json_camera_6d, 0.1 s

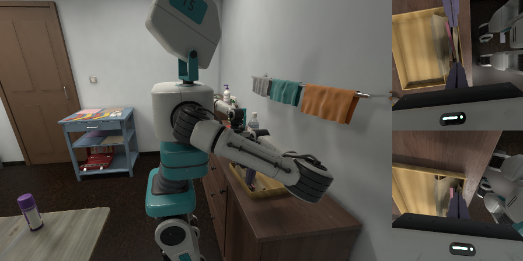R 248 240 872, -1 83 56, -98 11 -18, 2. L 225 172 996, 5 99 11, -98 7 -19, 2. Base. Camera 588, -2 -94 -35
{"right": {"position": [0.248, 0.240, 0.872], "rotation": [0.205, 0.554, -0.807, -0.979, 0.107, -0.176], "gripper": 0.002}, "left": {"position": [0.225, 0.172, 0.996], "rotation": [0.195, 0.096, -0.976, -0.980, 0.068, -0.189], "gripper": 0.002}, "base": [0.000, 0.000, 0.000]}

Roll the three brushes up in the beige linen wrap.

{"right": {"position": [0.250, 0.239, 0.871], "rotation": [0.206, 0.554, -0.806, -0.978, 0.108, -0.176], "gripper": 0.000}, "left": {"position": [0.227, 0.172, 0.996], "rotation": [0.195, 0.098, -0.976, -0.980, 0.068, -0.189], "gripper": 0.000}, "base": [0.000, 0.000, 0.000]}
